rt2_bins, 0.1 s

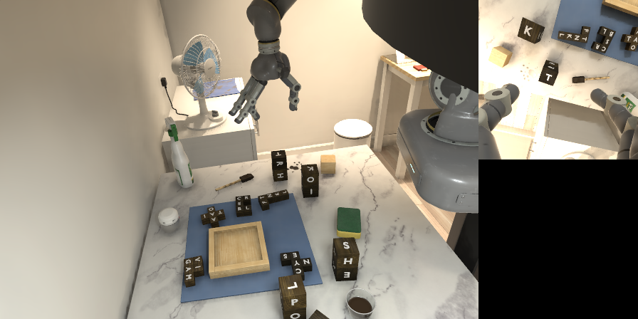R 480 -233 303, 0 1 -100, 88 47 0, 99, tips 0 -66 176, 30 121 160, 0 56 178, -30 121 160. Camera 367 671 721, 22 -81 -54, -98 -18 -12

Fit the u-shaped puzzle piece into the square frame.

0 134 135 117 127 128 99 105 128 128 128 128 128 128 128 128 128 128 128 128
